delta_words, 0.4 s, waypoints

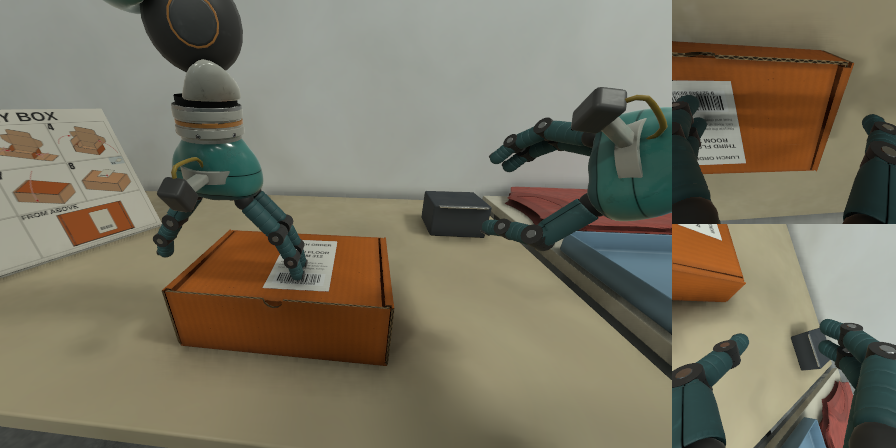R 193 93 301, -38 45 81, 32 -75 57, 69, tips 0 -44 146, 12 42 146, -12 43 146. L -129 174 287, -7 99 10, -99 -8 10, 126, tips 0 85 139, 12 -85 140, -12 -84 140. Base. Head 0 24. Camera 274, 0 41 91, 100 0 0

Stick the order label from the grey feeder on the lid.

R right 4 down 2 away 2 tipaway 0 open 1t500499500i500500500m500500500 L down 8 near 4 tipaway 0t500499501i500500500m500501500 B500500500 E500500
